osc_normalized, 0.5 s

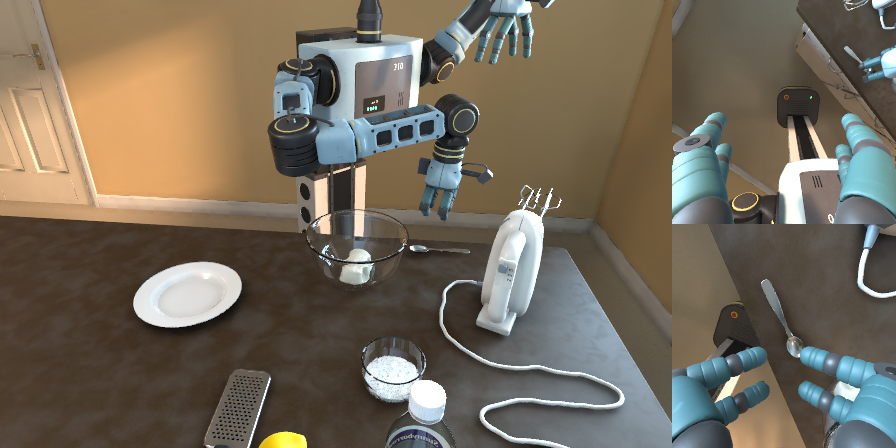R 430 -133 86, -5 -3 -100, 48 -88 0, 26, tips 19 -22 109, 19 21 109, -19 21 109, -19 -21 109. L 349 146 378, 0 0 -100, 0 -100 0, 112, tips 19 66 131, 19 -66 131, -19 -66 131, -19 66 131. Camera 960 -817 541, -69 54 -49, 62 79 0

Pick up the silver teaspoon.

[0.099, 0.161, -0.296, -0.012, 0.016, 0.516, 0.52, 0.000, 0.000, 0.000, 0.000, 0.000, 0.000, 0.000, 0.000, 0.000, 0.000, 0.000, 0.000, 0.000, 0.000, 0.000, 0.000, 0.000, 0.000, -1.00, 0.000, 0.000, 0.000, 0.000, 0.000, 0.000, 0.000, 0.000, 0.000, 0.000, 0.000, 0.000]
